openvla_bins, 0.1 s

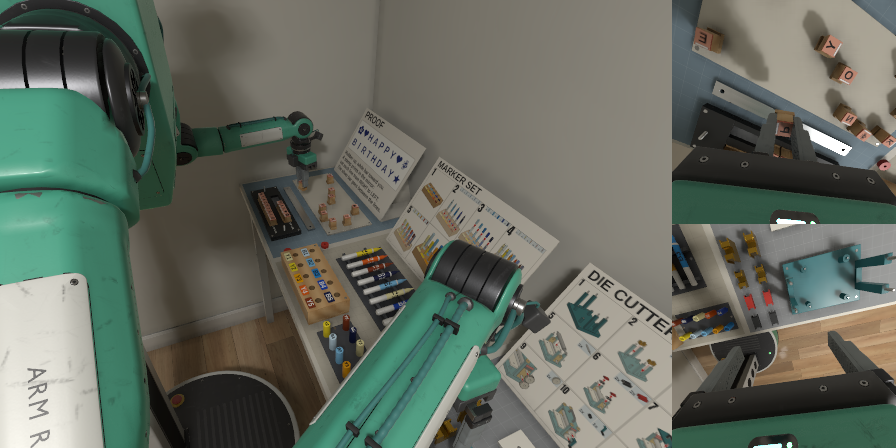R 132 227 494, -1 81 59, 34 56 -76, 110. L -117 -148 1319, -1 81 59, 66 45 -60, 19. Base. Camera 740, 1 -81 -59

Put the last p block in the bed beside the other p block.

128 128 128 128 128 128 255 117 131 125 129 95 103 0 128 128 128
